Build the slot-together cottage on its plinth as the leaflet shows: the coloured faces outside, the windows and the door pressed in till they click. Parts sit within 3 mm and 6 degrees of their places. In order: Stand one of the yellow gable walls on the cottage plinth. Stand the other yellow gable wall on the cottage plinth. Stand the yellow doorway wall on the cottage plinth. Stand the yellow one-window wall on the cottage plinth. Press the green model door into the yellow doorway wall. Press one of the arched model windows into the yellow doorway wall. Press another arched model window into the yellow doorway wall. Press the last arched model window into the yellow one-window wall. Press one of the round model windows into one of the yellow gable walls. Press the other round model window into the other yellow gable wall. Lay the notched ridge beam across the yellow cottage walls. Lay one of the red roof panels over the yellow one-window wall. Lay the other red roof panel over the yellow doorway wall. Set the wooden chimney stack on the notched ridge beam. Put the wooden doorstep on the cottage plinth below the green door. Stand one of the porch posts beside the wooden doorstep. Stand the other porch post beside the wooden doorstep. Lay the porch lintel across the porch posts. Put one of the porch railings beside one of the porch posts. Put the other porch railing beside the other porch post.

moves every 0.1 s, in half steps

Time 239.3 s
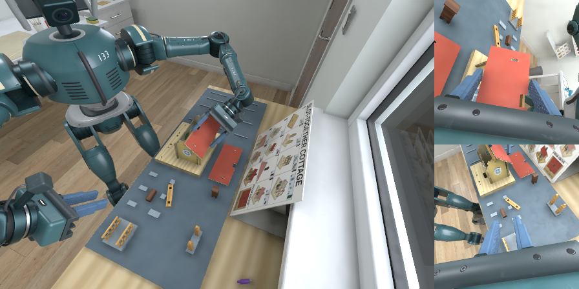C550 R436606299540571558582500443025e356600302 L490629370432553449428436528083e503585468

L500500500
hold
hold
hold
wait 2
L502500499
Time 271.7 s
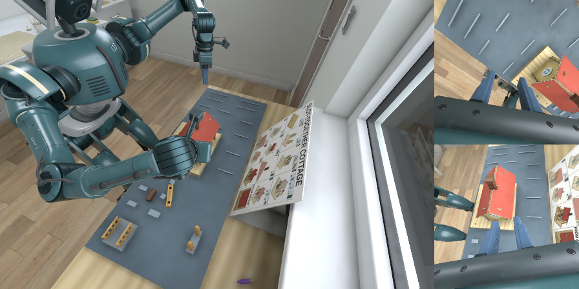C550 R487606341509571570599500488025e415600306 L490610437502600497511497401042e468555510

R493510498498492501500
R482522495498482501532e497498497
R468538490496466499500e494492493
R456552484493454498500e493484490
R444568479491440498500e491486492
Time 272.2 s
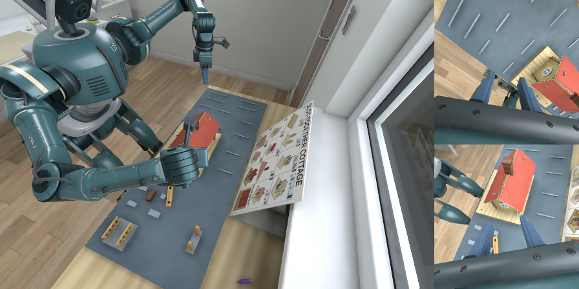C550 R480615339490574567599499516052e414599305 L490610437502600497511497401042e468555510

R434582473491430498500e494488493
R431586470491424496500e493480491
R431586470492424494500e493478490
R433586469492424494500e491478490
R437584468492426494500e489478491
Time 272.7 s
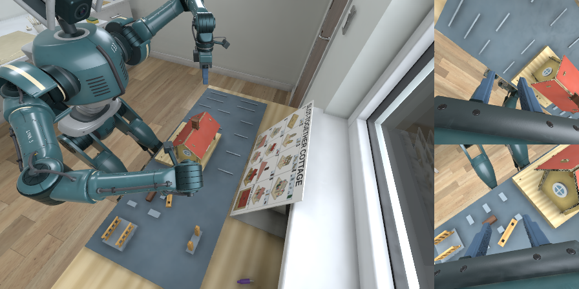C550 R462638331454579541567499575057e412594303 L490610437502600497511497401042e468555510

R444574470494434493500e489480491
R454562476496444493500e489484491
R468546482496460495500e492484494
R480530489497474497500e499492498
R492512494499488498500
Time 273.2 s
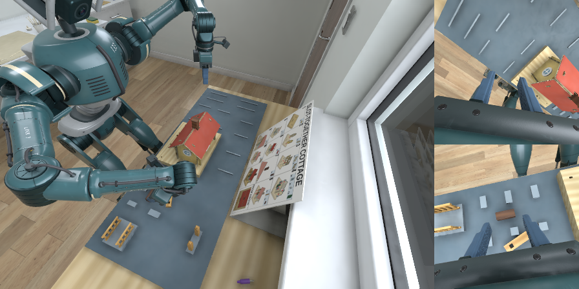C550 R452650326446582519533500594057e410590301 L490610437502600497511497401042e468554510

R497506497500496500500
R500500500
hold
R498502501
R490514503498502501500
